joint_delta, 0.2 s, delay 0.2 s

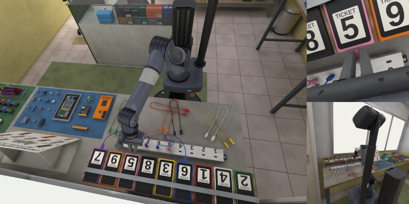R joints 18 49 52 6 60 -19, 683 -184 113, 33 -1 -94, -2 -100 0, 12. Torso joints 463. Base. Camera 889 11 908, -52 -15 -84, -15 99 -8

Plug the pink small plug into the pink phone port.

R501494513505482496516 B501500500
